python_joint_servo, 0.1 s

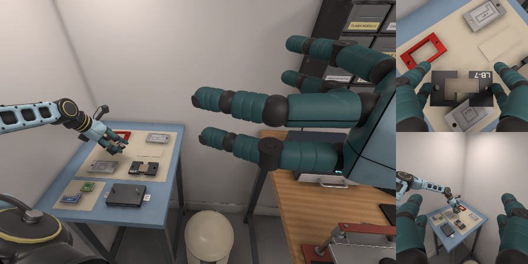R joints 71 20 -33 139 66 -66 119, 296 86 499, 25 96 -10, 96 -25 10, 112, tips 19 -66 131, 19 66 131, -19 66 131, -19 -66 131. L joints 37 102 -65 83 127 -38 48, 424 620 78, 51 -6 -86, -13 -99 -1, 92, tips 19 54 131, 19 -54 131, -19 -56 131, -19 56 131. Torso joints 674. Base. Camera 124 47 582, 65 41 -64, 53 -85 0
right.servo_j([1.237, 0.343, -0.582, 2.428, 1.160, -1.155, 2.075])
right.gripper.move(0.112)
right.move_thumb(0.019, -0.066, 0.131)
right.move_index(0.019, 0.066, 0.131)
right.move_middle(-0.019, 0.066, 0.131)
right.move_ring(-0.019, -0.066, 0.131)
left.servo_j([0.642, 1.786, -1.136, 1.445, 2.209, -0.666, 0.837])
left.gripper.move(0.092)
left.move_thumb(0.019, 0.054, 0.131)
left.move_index(0.019, -0.054, 0.131)
left.move_middle(-0.019, -0.056, 0.131)
left.move_ring(-0.019, 0.056, 0.131)
torso.move(0.674)
base.move(0.000, 0.000, 0.000)

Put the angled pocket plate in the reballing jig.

left.servo_j([0.738, 1.762, -1.205, 1.386, 2.394, -0.931, 0.249])
left.gripper.move(0.091)
left.move_middle(-0.019, -0.045, 0.133)
left.move_ring(-0.019, 0.045, 0.133)
